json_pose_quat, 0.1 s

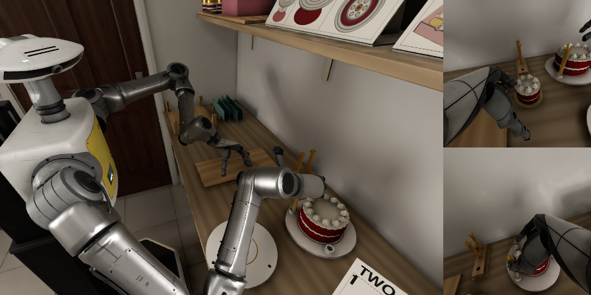R 707 -277 204, 39 59 -71, 84 -55 0, 29, tips 13 19 134, 16 82 135, 7 47 80, -11 43 71. L 578 -44 122, 5 -41 -91, -98 -17 2, 104, tips 9 10 133, 24 -113 135, 7 -113 136, -11 -113 131. Base. Camera 281 -651 709, 29 76 -58, 93 -37 -2
{"right": {"position": [0.707, -0.277, 0.204], "rotation": [0.181, -0.813, -0.440, -0.336], "gripper": 0.029, "thumb": [0.013, 0.019, 0.134], "index": [0.016, 0.082, 0.135], "middle": [0.007, 0.047, 0.080], "ring": [-0.011, 0.043, 0.071]}, "left": {"position": [0.578, -0.044, 0.122], "rotation": [0.145, 0.750, -0.627, 0.154], "gripper": 0.104, "thumb": [0.009, 0.010, 0.133], "index": [0.024, -0.113, 0.135], "middle": [0.007, -0.113, 0.136], "ring": [-0.011, -0.113, 0.131]}, "base": [0.000, 0.000, 0.000]}

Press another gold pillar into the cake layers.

{"right": {"position": [0.720, -0.270, 0.212], "rotation": [0.186, -0.807, -0.451, -0.331], "thumb": [0.014, 0.020, 0.134], "middle": [0.006, 0.047, 0.080], "ring": [-0.011, 0.043, 0.070]}, "left": {"thumb": [0.008, 0.010, 0.133], "index": [0.025, -0.114, 0.134], "middle": [0.006, -0.113, 0.136]}, "base": [0.000, 0.000, -0.001]}
